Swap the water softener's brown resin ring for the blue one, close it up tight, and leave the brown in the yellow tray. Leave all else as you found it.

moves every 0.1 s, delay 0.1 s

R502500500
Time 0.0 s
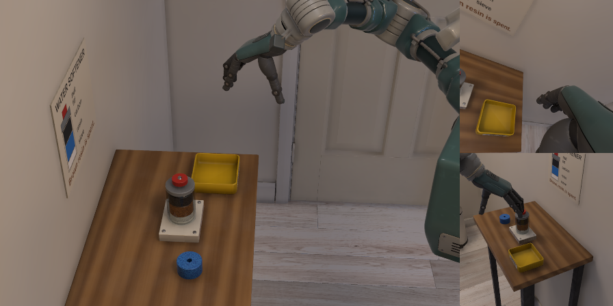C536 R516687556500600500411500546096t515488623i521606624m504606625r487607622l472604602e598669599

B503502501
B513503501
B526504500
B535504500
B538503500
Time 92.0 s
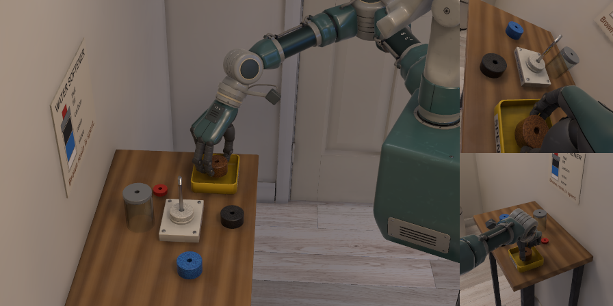C536 R496736559500600500433500426041t515517624i523573625m506574626r490543556l478542551e588670609

R501505498
hold
Rt500515498i500494499m500492498
Rt500514498
Rt500511498i500495499m500494498
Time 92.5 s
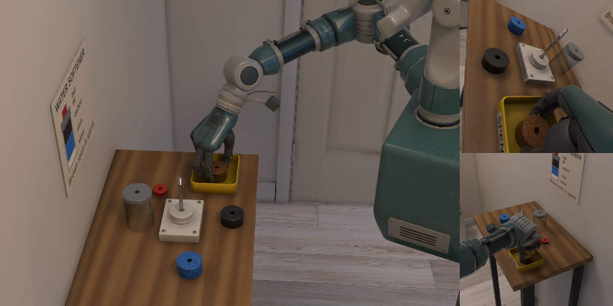C536 R496739559500600500433500426041t515517624i524573625m506574625r490543556l478542551e587672609

Rt500504500i499499500m500498500
Rt500499500i499501500m500501500
Rt500499500i500502500m500501500
Rt500499500i500502500m500502500
Rt500498500i500503500m500502500
Rt500495500i500506500m500507500r500499501l500499501
Ri500506500m500506500r500500503
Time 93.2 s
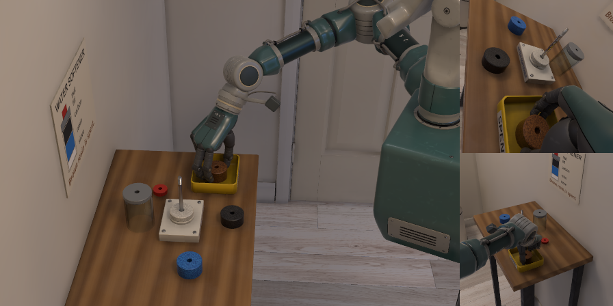C536 R496740559500600500433500426046t514515624i523576625m506576626r490543556l478542551e587672609

Rt501498500r500499504l501498505
Rr500497505l501499504
R501499499r500498506l501498504
R501494499r500500503l501499503
R501487498r500501503
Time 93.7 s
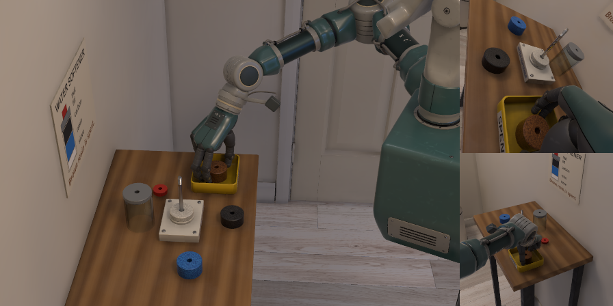C536 R496739559500600500433500426056t515511624i523581625m506582626r490540562l479539556e587672609

R501476494r500500502l500500502
R500467488e488488495
R497464475
R495466462l500501501
R494469454r500500501
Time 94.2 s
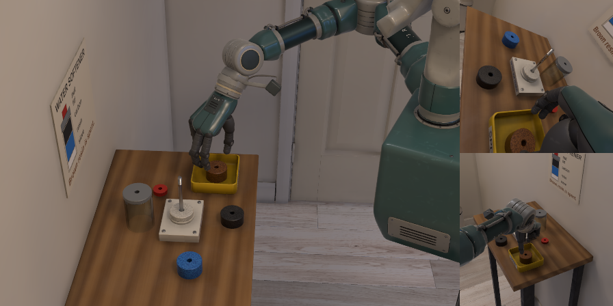C536 R495726554500600500433500426056t515511624i523581625m506582626r490541565l478538559e586665608

R493468452e466483482
R493469451e466480479
R494473450
R494486449
R493502449
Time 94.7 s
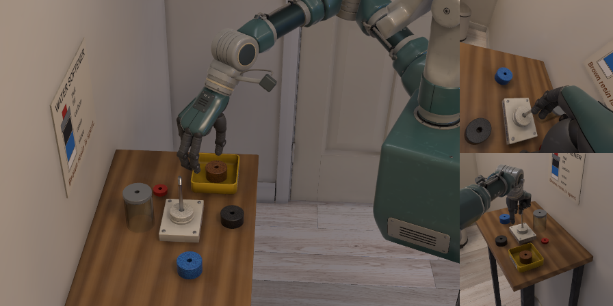C536 R492710530500600500433500426056t515511624i523581625m506582626r490541566l478539560e573652599

R493519450e460504473
R494531452e460509472
R495536453e461514471
R496536454e462518470
R496533457e466520471
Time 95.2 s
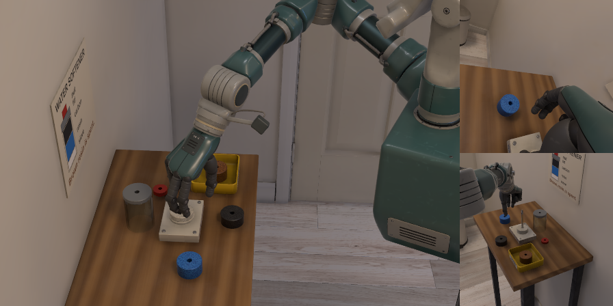C536 R488719505501600500433501426056t515511624i523581625m506582626r490541566l478539560e556649584

R497530463e471521474
R498522473e479519481
R500513482e486518489
R501506491
R502503496
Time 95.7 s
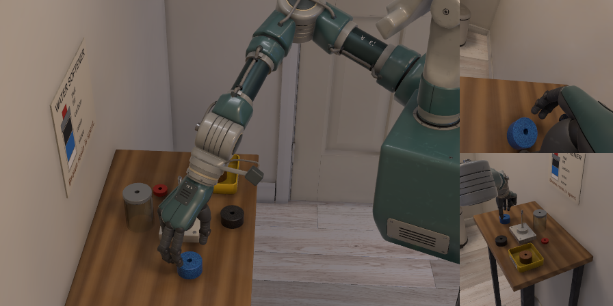C536 R485732488500600500433500426056t515511624i523581625m506582626r490541566l478539560e544652570

hold
hold
R503504499t500497500i500503500m500503500
R503507500
R503513500t500498500
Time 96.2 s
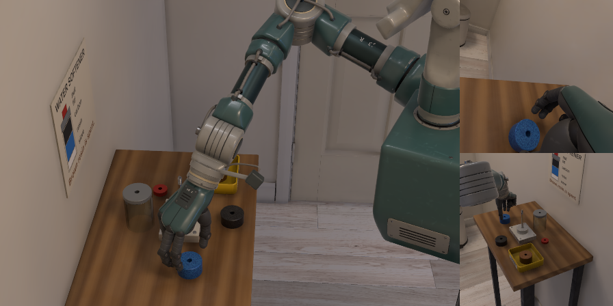C536 R485734488500600500433500426058t515510624i523583625m506584626r490541566l478539560e543652570

R503516499i500501500
R503515498
R502510497
R502506498
R503503498
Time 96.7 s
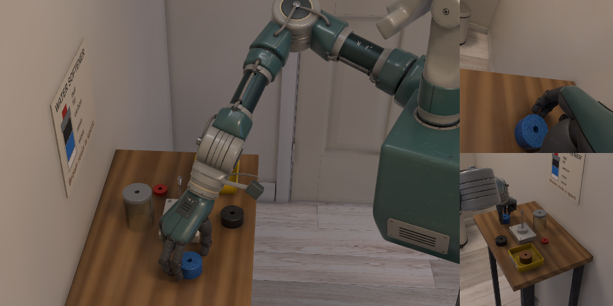C536 R485740488500600500433500426061t515509624i524584625m506585625r490541566l478539560e542656570

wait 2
Rt500503500i500497500m500497500
Rt500508500i500491500m500491500
Rt500512500i500488500m500488500
Rt500511500i500490500m500489500
Rt500504499i500498499m500498499r500500499l501500499
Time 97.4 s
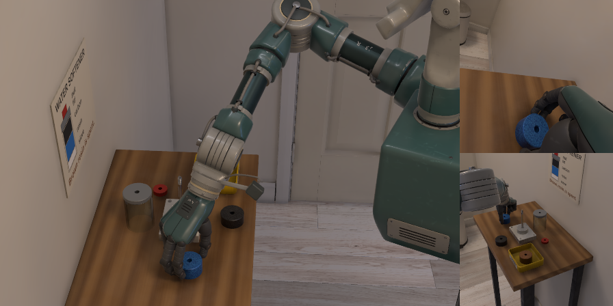C536 R485740488500600500433500426046t515516625i524576625m506577626r490541566l478539560e542656570

Rt500510498i500497499m500497498r500500497l501500498
Rt501517497i499495499m500494498l501500497
Ri499493499m500493498r500500497
R502500498t501516497i499491499m500490498r500500497l501500497
R502496498t501516497i499490499r500500497
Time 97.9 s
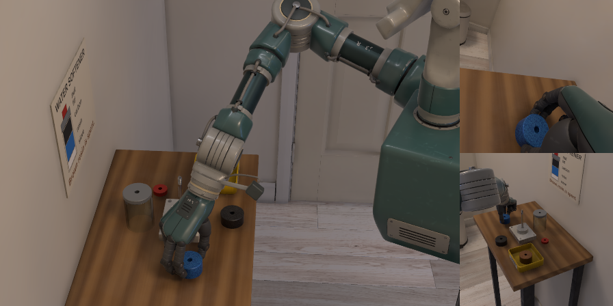C536 R485740488500600500433500426041t515519624i524575625m506576625r490541563l479539557e542656570

R502490499r500500497l500500498
R502480502r500500497l500500498e504499506
R500470506e507497510
R499462514r500501497l500501498e511499516
R498459522e514503521
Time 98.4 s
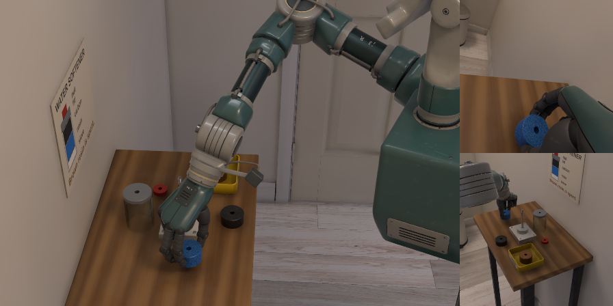C536 R485731490500600500433500426041t515519624i524574626m506575625r490540559l479539554e545651572

R497458526e515505522
R496460528r499501499l500501499e514507521
R494467533
R493475538
R494486538r500502499l500501499
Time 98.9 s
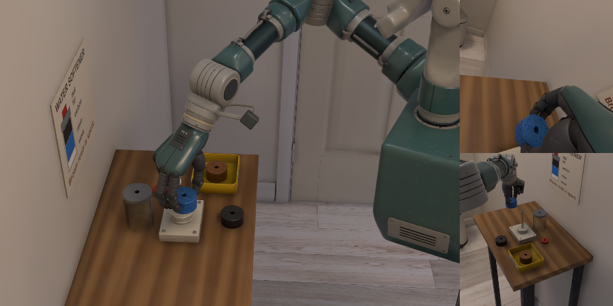C536 R482710505500600500433500426041t515519624i524574626m506575625r490542557l478541552e555647583

R495494534
R497500524
R498500513
R500501504
hold
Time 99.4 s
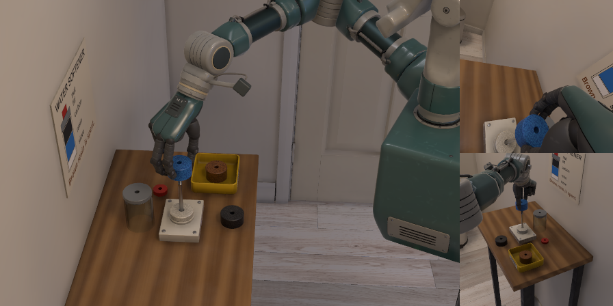C536 R480706521500600500433500426041t515519624i524574626m506575625r490543556l478542551e561652591

hold
hold
R500504497e491507495
R500508497e490509495
R501512497e490514497
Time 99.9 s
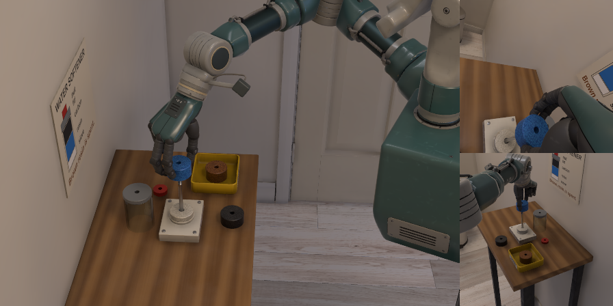C536 R479708521500600500433500426041t515519624i524574626m506575625r490543556l478542551e561652591

R501515497
R501521498
R501527498
R501531498
R502532498
